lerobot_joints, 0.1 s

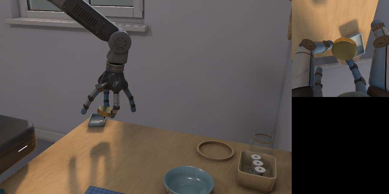R joints -83 35 -33 102 -149 -58 81, 244 414 806, -17 0 -99, -69 71 12, 47, tips 0 -32 145, 90 0 145, 0 31 145, -89 0 146. Camera 713 -430 1220, -34 87 -36, 93 37 0
{"j1.pos": -83.3, "j2.pos": 35.3, "j3.pos": -32.7, "j4.pos": 101.6, "j5.pos": -148.7, "j6.pos": -58.1, "j7.pos": 80.9, "grip.pos": 32, "thumb_x.pos": 0.0, "thumb_y.pos": -32.5, "thumb_z.pos": 145.5, "index_x.pos": 90.0, "index_y.pos": 0.1, "index_z.pos": 145.2, "middle_x.pos": -0.1, "middle_y.pos": 31.0, "middle_z.pos": 145.4, "ring_x.pos": -89.2, "ring_y.pos": 0.0, "ring_z.pos": 145.5}

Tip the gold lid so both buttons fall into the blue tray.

{"j1.pos": -85.3, "j2.pos": 38.5, "j3.pos": -38.5, "j4.pos": 102.6, "j5.pos": -146.8, "j6.pos": -51.1, "j7.pos": 79.5, "grip.pos": 22, "thumb_x.pos": 0.0, "thumb_y.pos": -26.6, "thumb_z.pos": 144.0, "index_x.pos": 89.9, "index_y.pos": 0.1, "index_z.pos": 145.3, "middle_x.pos": -0.2, "middle_y.pos": 21.0, "middle_z.pos": 142.4, "ring_x.pos": -90.0, "ring_y.pos": 0.0, "ring_z.pos": 145.1}
